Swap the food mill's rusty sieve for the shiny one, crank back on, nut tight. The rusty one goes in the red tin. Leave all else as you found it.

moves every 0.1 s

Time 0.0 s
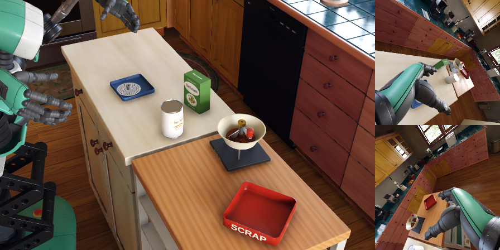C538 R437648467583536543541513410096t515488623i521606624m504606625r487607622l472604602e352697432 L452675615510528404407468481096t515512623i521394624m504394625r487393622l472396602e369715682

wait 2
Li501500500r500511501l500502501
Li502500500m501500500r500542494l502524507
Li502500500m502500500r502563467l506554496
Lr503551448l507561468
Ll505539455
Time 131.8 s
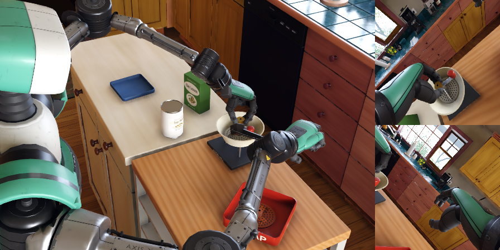C538 R579691470540587530558451565042t515518625i524575625m507575625r490540566l478540559e515659358 L545704518500600501403500474014t515465623i523437625m506435625r490457556l478458551e445638544

L497503499500538501500
L498503500500538501500
L498504500500539501500
L498504500499539501500
L498504501500538501500
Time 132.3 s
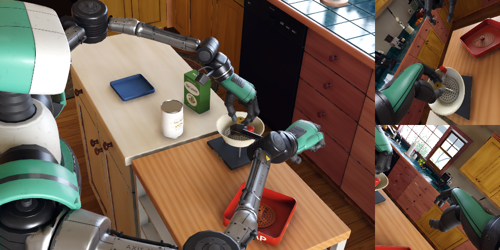C538 R579691470540587530558451565042t515518625i524575625m507575625r490540566l478540559e515659358 L545704518501600501409500541014t515465623i523438625m506435625r490457556l478458551e442644546

L499504501500538501500t505477491m499515494
L499504500500539502500e524511488
L499504500499539502500e529509484
L499504500500539502500e534509479
L499504500500539502500e538509473
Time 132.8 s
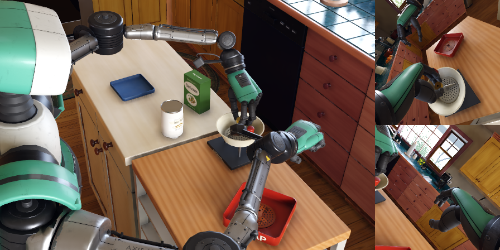C538 R579691470540587530558451565042t515518625i524575625m507575625r490540566l478540559e515659358 L545704519501600500456500590014t517466623i523438625m505437624r490457556l478458551e455650539

L499504501500537502500e538507468
L499504500500524502500
Lt501476490m500512494
hold
hold
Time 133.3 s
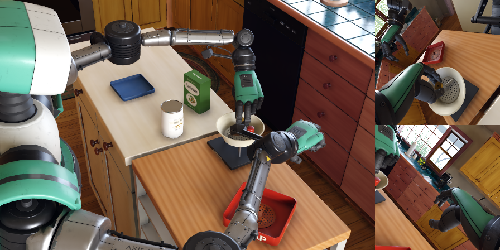C538 R579691470540587530558451565042t515518625i524575625m507575625r490540566l478540559e515659358 L545704519501600500489500599014t518466623i523438625m505438624r490457556l478458551e465651531

hold
Lt500476490i498510497m501511495
hold
hold
Lt500487496i500505499m499506498
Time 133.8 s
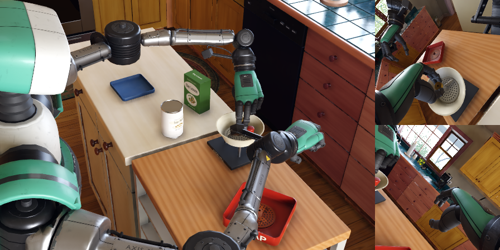C538 R579690470540587530558451565042t515518625i524575625m507575625r490540566l478540559e515659358 L545704519501600500489500599014t517466623i523438625m507437624r490457556l478458551e465651531

L498503500t501500500i501500500m499501500
L498503500500499501500t501501500i500499500m499500500
L499503500500496500500t501501500i500498500m500499500
L499503501500478500500t501501500i500497500m500498500
L499502501500458500500t501502500i500497500m500497500
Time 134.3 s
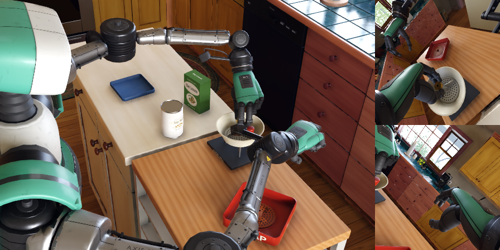C538 R580691470540587530558451565042t515518625i524575625m507575625r490540566l478540559e515659358 L546705519500600501469499595020t517469624i523435625m506435624r490457556l478458551e461651534

L498500501500447499500t500503500m500497500e454487534
L498499500499445498500t500502500m500498500
L499499499499450498500e468478516
L500499498499456499500m500501500
L500498499499460499500
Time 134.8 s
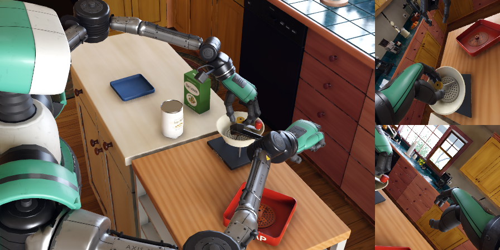C538 R579690470540587530558451565042t515518625i524575625m507575625r490540566l478540559e515659358 L545705519500600501407499536024t517472624i523433625m506433624r490457556l478458551e443643545

L500499499499461499500m500502500
Re500500499 L500499499499460499500e500495499
L500499499500459500500e505505498
L501499500500454500500
L502499501500448499500
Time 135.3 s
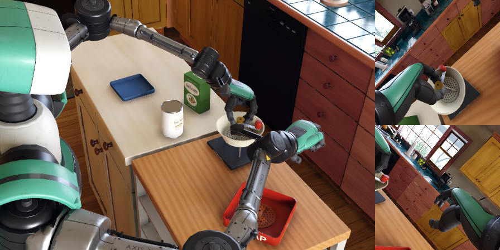C538 R579690470540587530558451565042t515518625i524575625m507575625r490540566l478540559e515659358 L545705519500600500408500461023t517472624i523433625m506434624r490457556l478458551e445640544

L502499501500444499500
L501499500501443499500e540495473
L501499500501442500500t500502500r500501501l500501501
L501499501500442500500t498500500m500500501r500503510l501503509e542502464
L501499500500442500500t498497500i501503500m500503501
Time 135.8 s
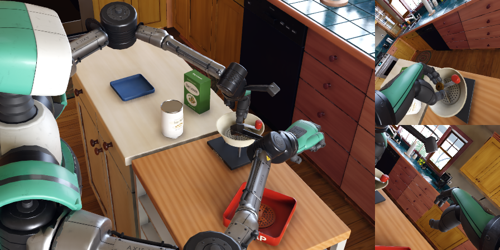C538 R580690470540587530558451565042t515518625i524575625m507575625r490540566l478540559e515659358 L546704519501600500485500401024t516473624i523434625m506434625r490460562l479461556e463640531

L500500500500444500500
L499501499500462500500t500501500i500503500m500504500
L500500500t501498500i500499500m500501500
L500500501500497501500t502488497i499504499m500505498r500500499l500499499
L500500500500502501500t503475492i498510497m500510496r500500497l501500497e499496499
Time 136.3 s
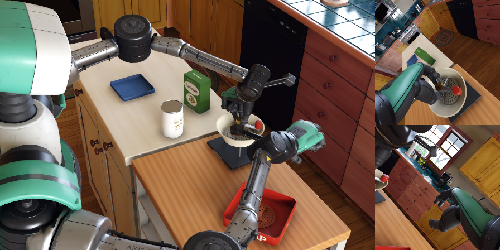C538 R579691470540587530558451565042t515518625i524575625m507575625r490540566l478540559e515659358 L546704518500600500528500404017t515470624i523438624m506439624r490460565l479461559e473643520

L500501500500521501500t504465485i498516495m499515493e489492513
L500501501500543500500i498514495r500500497l501500497
L499501501499555500500t504468486i498515495m499515493r500500497l500500497e465489538
L499501501499558501500t503471488i498513495m500514494
L499501500500559501500t502474490i498512496m501511495r500500497l500500498
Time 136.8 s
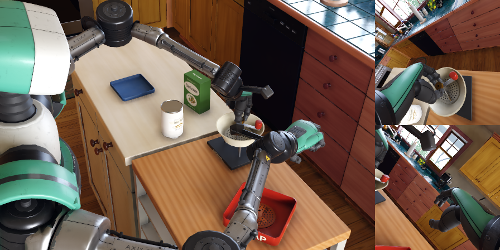C538 R579690470540586530558450565042t515518625i524575625m507575625r490540566l478540559e515659358 L546704518500600500451500413013t516468624i524439624m505441624r490460561l479461555e461639533

L500501499500559501500t501478492i498510497m501509496r500499497l500499498e459502531
L499501499500557501500t500482494i498508498m501507497l500499498
L499501499500556500500t499486496i499506498m500505498r500499498l500499498e469507519
L500501499499552500500t499488496i499506498r500499498
L500501499499546500500t499489497m500505498l500499499
